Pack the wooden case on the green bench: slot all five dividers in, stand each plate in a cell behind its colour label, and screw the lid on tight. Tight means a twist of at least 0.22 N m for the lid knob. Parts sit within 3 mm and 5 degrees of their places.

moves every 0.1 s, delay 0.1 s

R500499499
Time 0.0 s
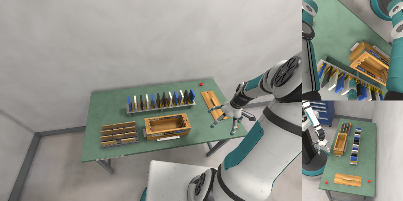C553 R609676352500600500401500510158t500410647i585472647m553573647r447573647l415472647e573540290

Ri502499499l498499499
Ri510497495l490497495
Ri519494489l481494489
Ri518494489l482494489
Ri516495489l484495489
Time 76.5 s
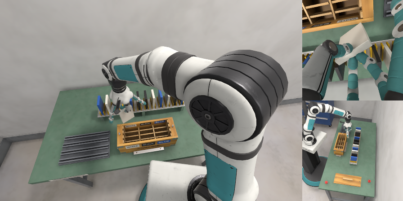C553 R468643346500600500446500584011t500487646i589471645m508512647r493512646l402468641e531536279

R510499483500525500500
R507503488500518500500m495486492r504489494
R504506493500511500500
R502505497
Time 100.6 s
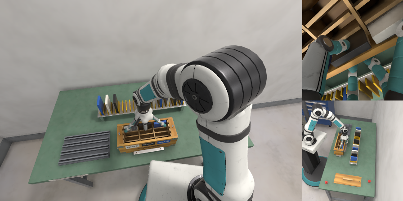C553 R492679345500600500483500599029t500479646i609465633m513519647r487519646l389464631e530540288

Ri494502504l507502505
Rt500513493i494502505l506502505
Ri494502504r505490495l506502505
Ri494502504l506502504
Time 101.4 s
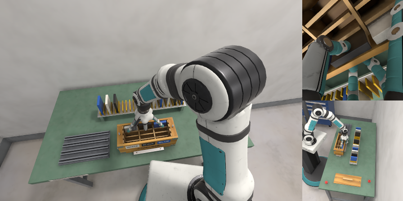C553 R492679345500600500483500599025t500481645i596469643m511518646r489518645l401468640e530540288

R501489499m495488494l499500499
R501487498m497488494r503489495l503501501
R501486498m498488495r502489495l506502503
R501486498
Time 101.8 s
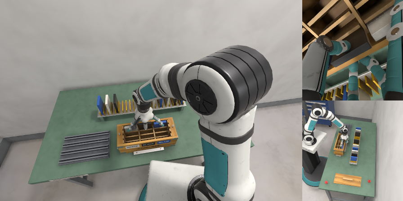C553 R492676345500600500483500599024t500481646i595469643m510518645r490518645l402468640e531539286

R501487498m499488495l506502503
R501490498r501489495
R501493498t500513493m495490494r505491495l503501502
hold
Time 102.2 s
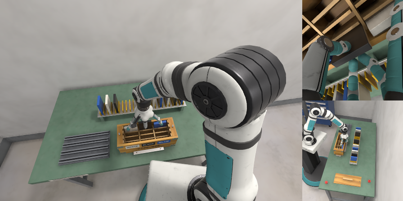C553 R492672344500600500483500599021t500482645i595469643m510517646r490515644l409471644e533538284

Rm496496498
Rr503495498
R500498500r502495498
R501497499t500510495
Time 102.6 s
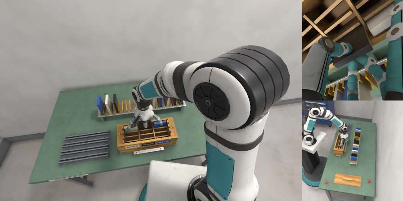C553 R492671344500600500483500599012t500485644i595469643m508511643r492511643l411471645e533537284

R501496497m498495497r502494497
R501495496
R501494496m498494497r502493497
R502491497t500511494
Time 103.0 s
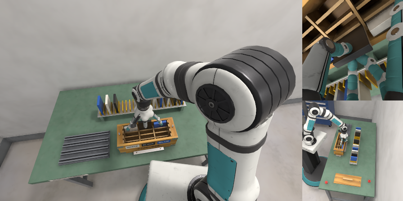C553 R492670343500600500483500599012t500485644i595469643m507511643r492511643l411471645e534537283

R502489498
R501489498
R501490498m498493497r502492496
hold
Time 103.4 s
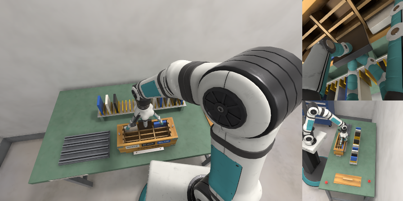C553 R493666343500600500483500599012t500485645i595469643m508511643r492511643l411471645e535536280

hold
hold
hold
R500491499
R500483499t500512493r501492496
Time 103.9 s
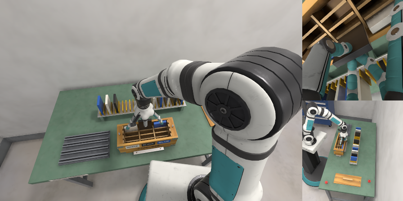C553 R493665343500600500483500599011t500485645i595469643m507510643r492510643l411471645e536535279

R501473499
R502466498
R503464494
R504468489501500500500
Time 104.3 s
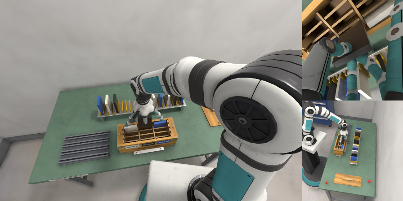C553 R493657342500600500483500599011t500485645i595469643m507510643r491510643l411471645e540533273

R505481485502500500500
R506493484503500500500
R504498490m499493497r500491496
hold
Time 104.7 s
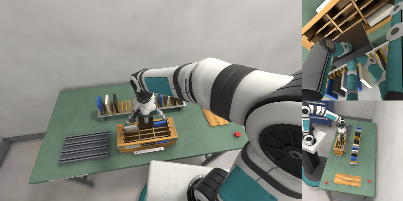C553 R494647337500600504483497598011t500485645i595469643m507510643r491510643l411471645e546531264

hold
hold
hold
hold
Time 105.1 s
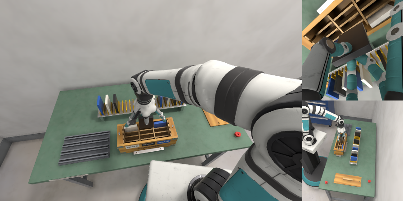C553 R495647336500600504483496598011t500485645i595469643m507510644r491509643l411471645e546531264

R501501499499498500500m500493497
R500504499499497500500
R500505500499497500500
R500505500499496500500
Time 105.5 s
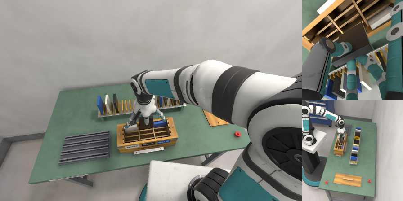C553 R494648336500600503480497598011t500485645i595469643m507510644r491509643l411471645e545531265

R501512499
R501521499
R501534499t500513492m501493497
R501543500
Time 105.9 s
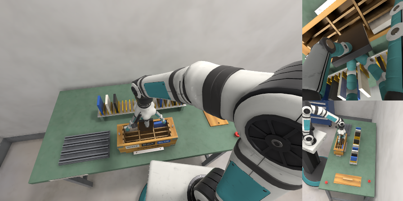C553 R494656336500600502477498597011t500485645i595469643m507510644r491509643l411471645e543532268

R501543500
R502537499
R502524499
R501512499m502493498
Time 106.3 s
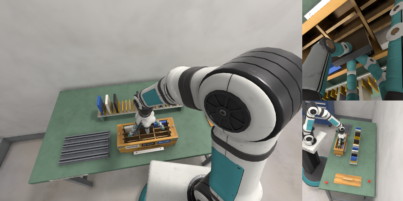C553 R495674336500600501477499597011t500485645i595469643m507510643r491509643l411471645e535535279

hold
R501500499
R501499499
hold
hold
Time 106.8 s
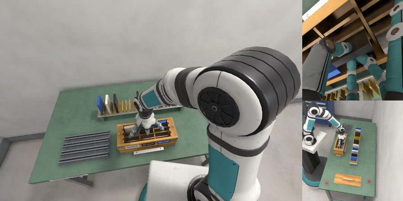C553 R495676336500600502477498597012t500485645i595469643m508510644r491509643l411471645e534536281

Rt500510494i504499498m501496498r501494497
Rt500504498i501499499m500498499r500498499
Rt500499500i499500500m501500500r499500500
Ri499500501m501501500r499500500
Rt500500499r499501500
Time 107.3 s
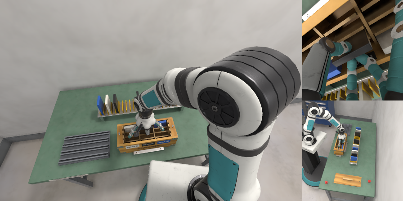C553 R495676336500600502477498597014t500483646i595469643m508511644r491510643l411471645e534536281

Rt500500499m501501500r499501500
Rt500498500i502500499m502502501r498502501l496499498
Ri503499498
Rr499501500
Rr501500500
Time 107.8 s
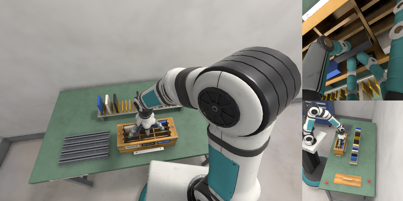C553 R495676336500600502477498597018t500481646i598469642m510513645r489512644l408470644e534536281

Ri503499498r501500500l497499498
Rt500499501i506498496m501502501r500503502l489496493
Ri511496492m502503501r499504502l487496492
Rt500500501i514495488m501502502r499503503l483494487
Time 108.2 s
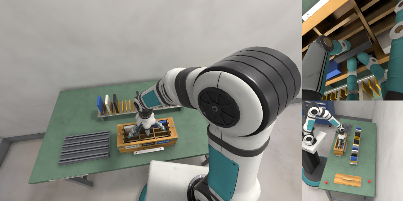C553 R495676336500600502477498597020t500480646i599468641m510514645r489512644l404469642e534536281

R501499499500502500500t500504500m498498501r501499501
R501499499499503500500t500505500r502498501
R501499499499504500500t500505500m497496500r503496500
R501500499499504501500t500505500m497496500r503496500
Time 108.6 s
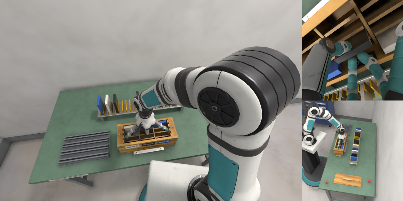C553 R495676336500600501480499598018t500484647i609464632m510513647r490514647l390464632e534536281

Rt500505500m497496500r503496500
Rt500503498i503499497m498498498r502498498
Rt500508494i501500499m496494495r504493495l500501500
Rt500514491i498501502m493489492r507489492l503501503
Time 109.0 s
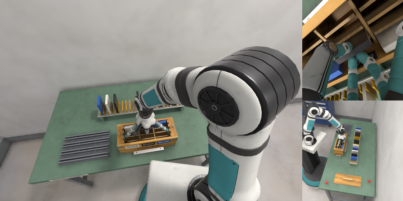C553 R495676336499600500483500599014t500485647i610464632m508512647r491512647l390464631e534536281

Rt500515491i495502504m493489492r507489492l506502505
Ri494502505m494489493l506502505
Ri494502504l506502504
Ri494502504l505502504
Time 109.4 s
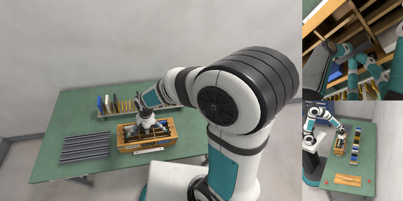C553 R495676336499600500483500599011t500486646i604466637m507511646r492511646l396466637e534536281

Rr506490494l504501503
Ri494502504l505501503
R501497499i494502504l502500501
R501491499
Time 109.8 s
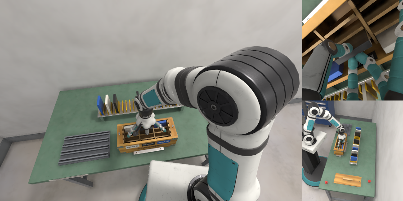C553 R495676336499600500483500599011t500487646i598468641m507511646r492511646l402468641e534536281

R501484499r505489493l502501501
R501472499
R500463499
R500459499m495489494l503501502
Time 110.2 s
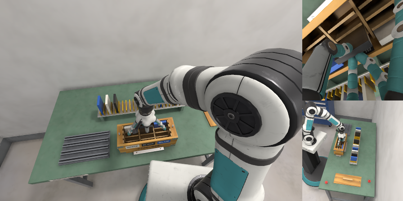C553 R495667336499600500483499599011t500486646i594469643m507511646r492511646l404469642e537534277

R501459501
R501461506499500499500
R499465512
R498477515499500500500
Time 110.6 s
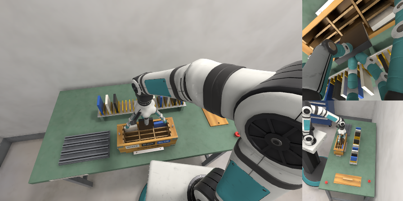C553 R494652337500600500483500599011t500486646i594469643m507511646r492511646l406469643e543532268

R499489514
R501496508
R501498502
hold
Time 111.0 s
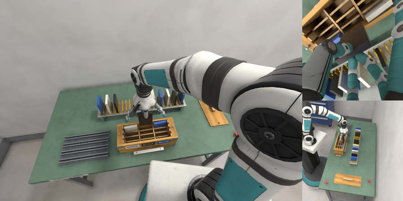C553 R494646343500600499483501599011t500486646i594469643m507511646r492511646l406469644e543532269

Rm496488493
hold
R501501500500501501500
R501504500500501502500r504489494
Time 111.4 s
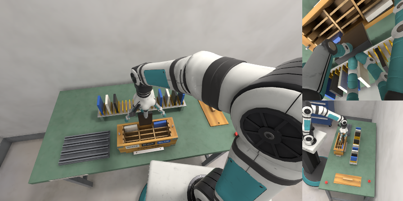C553 R494646343500600499483501599011t500486646i594469643m508511646r492511646l406469644e543532270

R501511499
R501519499
R501532499
R501540499
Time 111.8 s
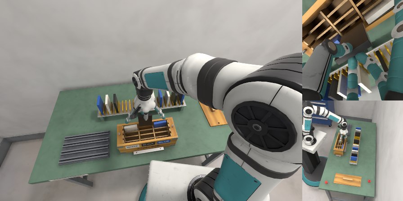C553 R493653343498600499484501599011t500486646i594469643m508511646r492511646l406469644e541533272

R501540499500497500500
R502534499500495500500
R502522499
R502511499
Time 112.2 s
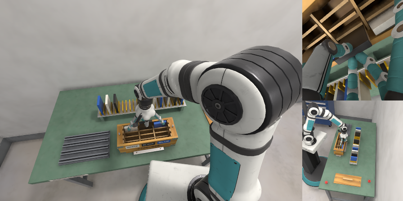C553 R494668343499600498480501598011t500486646i594469643m508511646r492511646l406469644e536536281

R501503499500499501500
hold
hold
hold
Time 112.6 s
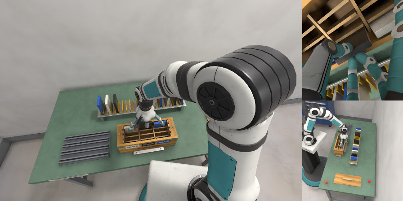C553 R494672343498600498479501598011t500486646i594469643m508511646r492511646l406469644e534537283

R501499499t500508496m498494497r502494497
Rt500500501m500499500r500499500
Rt500499500m500501500r500501500
Rm501501500r499501500
